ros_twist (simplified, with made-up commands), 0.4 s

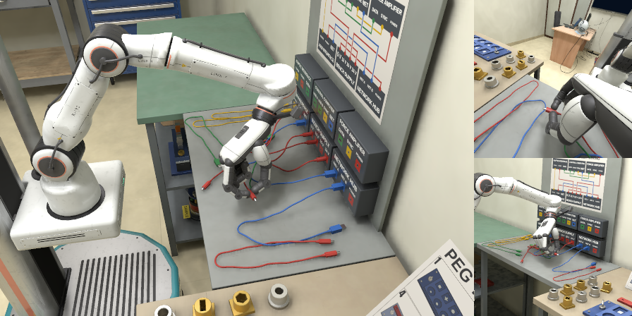R 562 -219 59, 11 -37 -92, -98 -21 -3, 0, tips 23 54 154, 26 79 156, 9 64 88, -15 61 79, -31 60 72. Base. Camera 428 -953 775, 11 78 -62, 99 -16 -3

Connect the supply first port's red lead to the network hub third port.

twist: {linear: {x: 0.026, y: -0.023, z: 0.046}, angular: {x: 0.02, y: -0.03, z: 0.64}}
gripper: {position: 0.000}
thumb: {thumb_x: 0.000, thumb_y: 0.008, thumb_z: -0.006}
index: {index_x: 0.003, index_y: -0.008, index_z: -0.006}
middle: {middle_x: 0.000, middle_y: 0.000, middle_z: 0.000}
ring: {ring_x: 0.000, ring_y: 0.000, ring_z: 0.000}
little: {little_x: 0.000, little_y: 0.000, little_z: 0.000}
cmd_vel: {linear: {x: 0.000, y: 0.000}, angular: {z: 0.000}}
